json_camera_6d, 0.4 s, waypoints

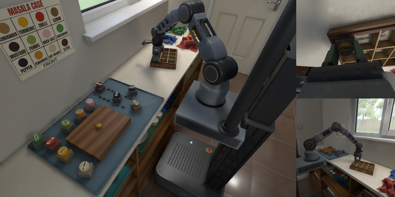R 61 -303 1250, -2 72 69, 17 -68 71, 43. Base. Camera 703, 2 -72 -69
{"arm": {"position": [0.061, -0.303, 1.250], "rotation": [-0.986, -0.134, 0.104, 0.168, -0.682, 0.712], "gripper": 0.043}, "base": [0.000, 0.000, 0.000]}

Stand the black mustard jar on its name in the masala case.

{"arm": {"position": [0.061, -0.313, 1.240], "rotation": [-0.985, -0.135, 0.104, 0.168, -0.682, 0.712], "gripper": 0.043}, "base": [0.000, 0.000, 0.000]}
